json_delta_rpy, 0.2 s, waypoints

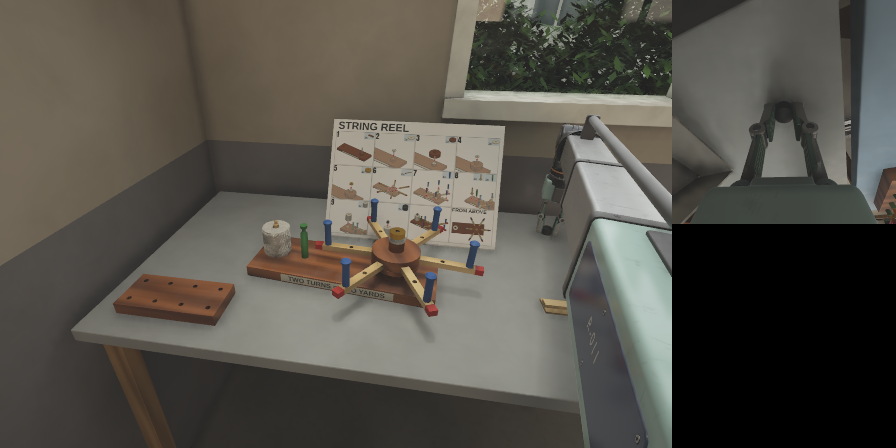R -231 -875 19, 0 0 -100, -95 31 0, 22. Base. Camera 192 23 494, 13 -86 -49, -99 -15 0

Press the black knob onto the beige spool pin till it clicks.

{"arm": {"position": {"x": 13.9, "y": 9.3, "z": 34.0}, "rotation": {"roll": 0.0, "pitch": 0.0, "yaw": 0.5}, "grip": 0.10}, "base": {"forward": -0.1, "left": 0.0, "turn_left": 0.0}}
